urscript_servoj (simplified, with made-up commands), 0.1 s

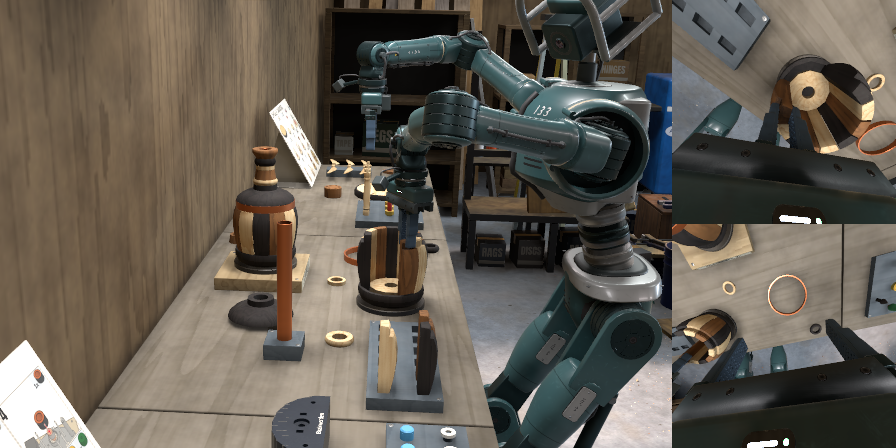R joints 130 47 -122 95 -64 88 -141, 468 -268 309, -1 0 -100, 0 -100 0, 110. L joints 105 28 -110 115 97 -73 -66, 377 75 162, 0 0 -100, 51 -86 0, 16. Torso joints 413. Base. Camera 416 1632 634, 7 -96 -27, -100 -8 2
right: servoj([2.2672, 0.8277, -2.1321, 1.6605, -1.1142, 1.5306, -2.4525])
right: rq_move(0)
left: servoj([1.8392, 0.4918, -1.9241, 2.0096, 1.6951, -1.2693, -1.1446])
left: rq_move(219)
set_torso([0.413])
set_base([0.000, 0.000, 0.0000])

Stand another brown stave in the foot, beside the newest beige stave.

left: servoj([1.8336, 0.4924, -1.9279, 2.0063, 1.6900, -1.2667, -1.1469])
left: rq_move(255)
